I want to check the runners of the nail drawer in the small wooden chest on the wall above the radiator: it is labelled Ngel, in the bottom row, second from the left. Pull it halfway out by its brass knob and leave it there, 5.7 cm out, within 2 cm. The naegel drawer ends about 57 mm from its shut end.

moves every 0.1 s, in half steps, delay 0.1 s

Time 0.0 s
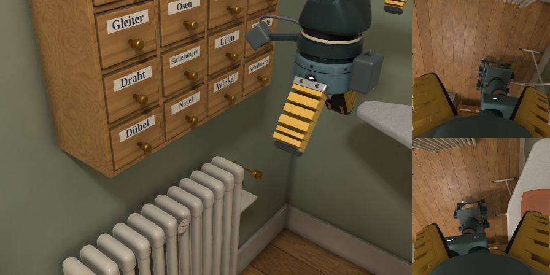C532 R597556464500600500564500577087e665519415 L533567363500600500564500577087e592515302

hold
L499504506504502502500
L497510514510504505493
L496518524520508509500
L495524532528510513488
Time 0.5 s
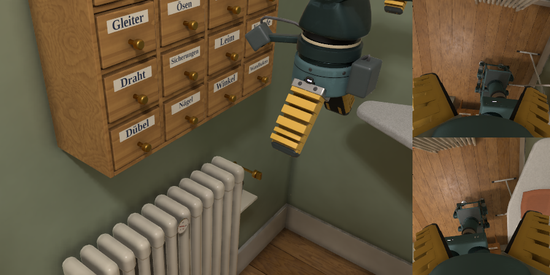C532 R597556464500600500564500577087e665519415 L533569365498600505565498576085e592515302

L492530543530510517500
L491538553531510518495
L490542559532510517500
L489544560532508517494
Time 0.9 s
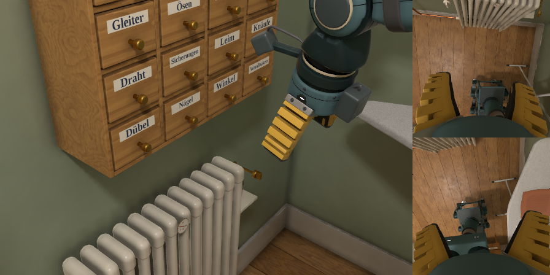C532 R597556464500600500564500577087e665519415 L531576375487595527572490569072e593515300

L488544558531508518500
L488542558529506519494
L489540560529504519500
L487542561529502519494
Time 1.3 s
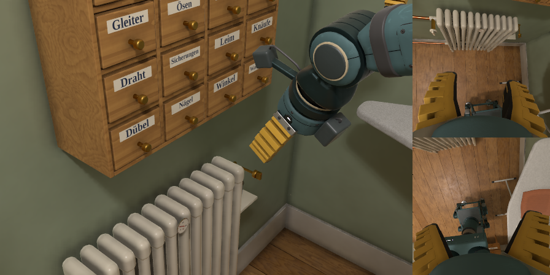C532 R597556464500600500564500577087e665519415 L529585387477585548577485562062e591516301

L484542560528502518500
L484542560526500519494
L484540560526498521500
L484540563526496521495
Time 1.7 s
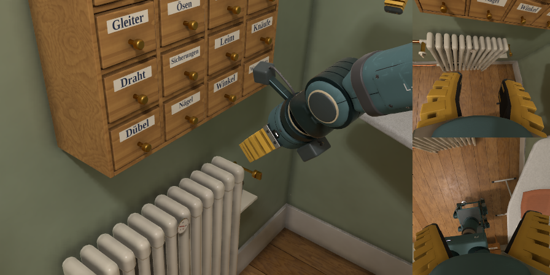C532 R597556464500600500564500577087e665519415 L525594400467570563579484559053e585519307

L482540561524496523500
L479538559521494522500
L477538560522492524500
L476536563522490524500
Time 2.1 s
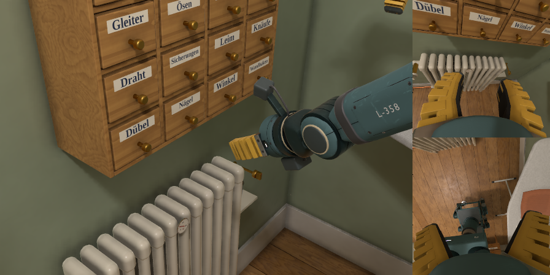C532 R597556464500600500564500577087e665519415 L521602413455552572579487559049e580524319

L475536561521490525500
L473534561519488526500
L469530558517486527500
L465526561517484527500
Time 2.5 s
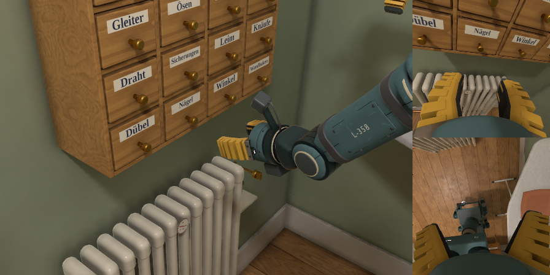C532 R597556464500600500564500577087e665519415 L516609426441531575577492564049e576533337

L464522554518480529500
L467516545518480529500
L472510535515482526500
L477504524511484521500
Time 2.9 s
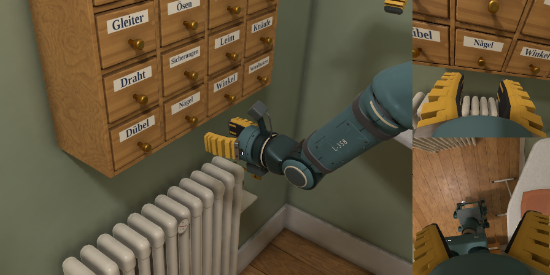C532 R597556464500600500564500577087e665519415 L508613437428509568568498573049e575545353

L485500514508490512500
L494500506503496505500
hold
hold
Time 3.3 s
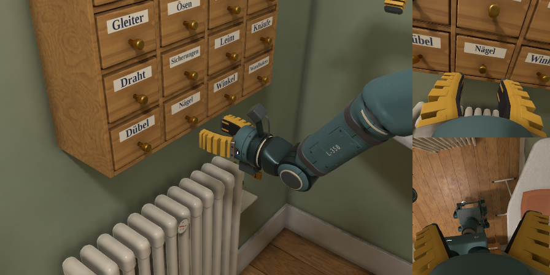C532 R597556464500600500564500577087e665519415 L506613439423500564564500577049e575551359

L499500503500500500490
L489500512
L476500522500500500483
L467502531
L464504533
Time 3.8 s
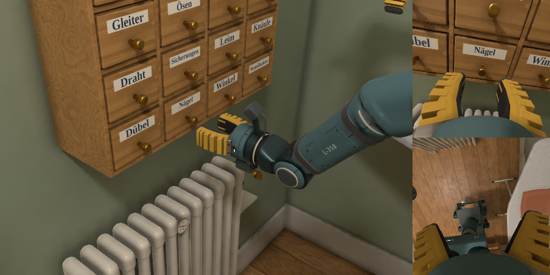C532 R597556464500600500564500577087e665519415 L503613442423500564564500577038e574554360

L464502533
L468500528
L477500520
L484500513
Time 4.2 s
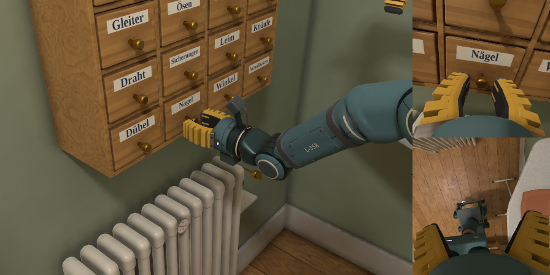C532 R597556464500600500564500577087e665519415 L496614448423500564564500577034e573561364

L493500507
hold
L500500500
L500500500500500500466
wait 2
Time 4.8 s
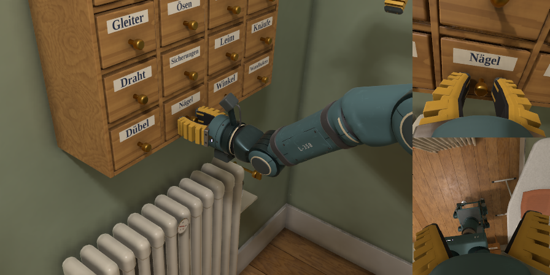C532 R597556464500600500564500577087e665519415 L494613450423500564564500577034e572563365

hold
hold
hold
hold
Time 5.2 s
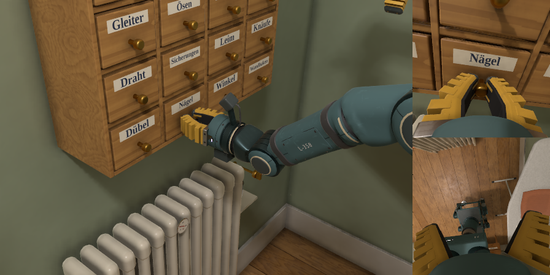C532 R597556464500600500564500577087e665519415 L494613450423500564564500577011e572563365

hold
L506502494
L511502491
L518502484
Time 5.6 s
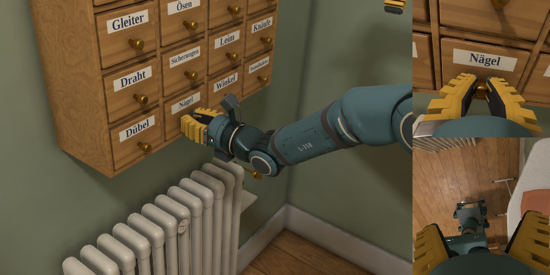C532 R597556464500600500564500577087e665519415 L494613450423500564564500577010e572563364

L526502478
L532502472
L535502470
L534502471
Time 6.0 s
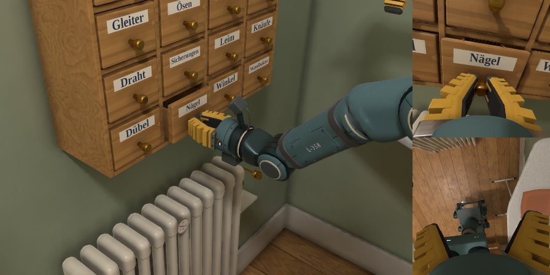C532 R597556464500600500564500577087e665519415 L498613446423500564564500577010e573558363

L530502476
L521502481
L517502486
L511502491
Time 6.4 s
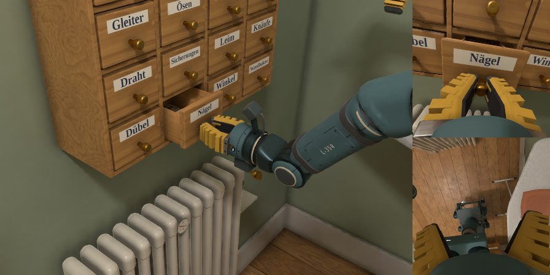C532 R597556464500600500564500577087e665519415 L504613442423500564564500577010e574554361

hold
hold
hold
L500500500500500500500
hold
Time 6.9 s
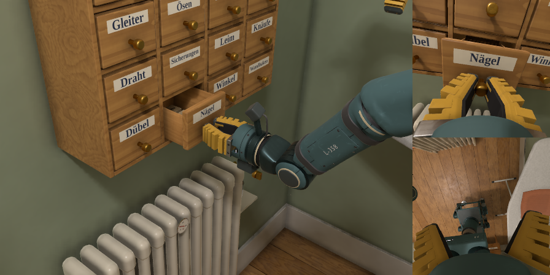C532 R597556464500600500564500577087e665519415 L505613441423500564564500577010e575553360

hold
hold
L502500499500500500534
hold
hold
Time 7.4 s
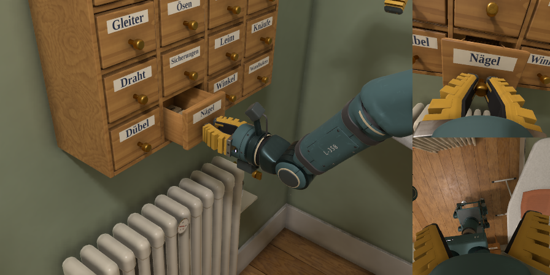C532 R597556464500600500564500577087e665519415 L505613441423500564564500577010e575553360

hold
hold
hold
L503500498500500500540
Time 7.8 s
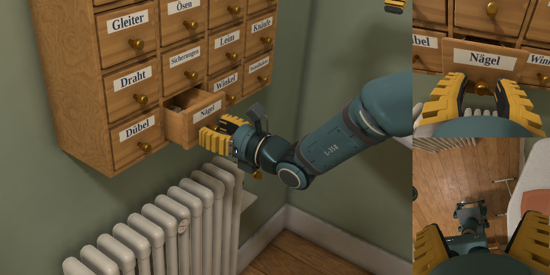C532 R597556464500600500564500577087e665519415 L505613441423500564564500577042e575553360

L516500487500500500540
L530500473500500500528
L546500461
L556500454
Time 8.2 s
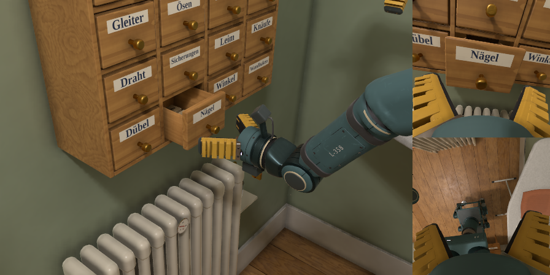C532 R597556464500600500564500577087e665519415 L508614438423500564564500577087e575550359

L561500451
L555500453
L544500462
L528500477
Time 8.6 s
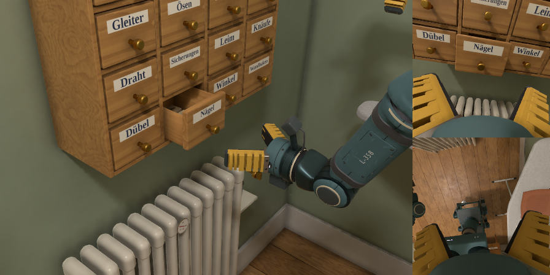C532 R597556464500600500564500577087e665519415 L521614428423500564564500577087e578543355

L512500490
hold
hold
hold
